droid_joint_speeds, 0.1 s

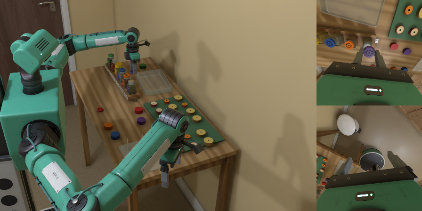R joints 115 69 -94 108 -75 105 -106, 501 -401 285, 0 0 -100, -56 -83 0, 110. L joints 77 79 -66 99 90 -102 28, 515 540 175, 0 0 -100, 16 -99 0, 35. Torso joints 564. Base. Camera 263 -1279 1154, 18 81 -55, 98 -21 1

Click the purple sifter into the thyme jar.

[0.00, 0.00, 0.00, 0.00, 0.00, 0.00, 0.00, 0.00, -0.01, 0.03, 0.00, -0.01, 0.00, 0.01, -0.04, 0.79, 0.000, 0.000, 0.000, 0.00]
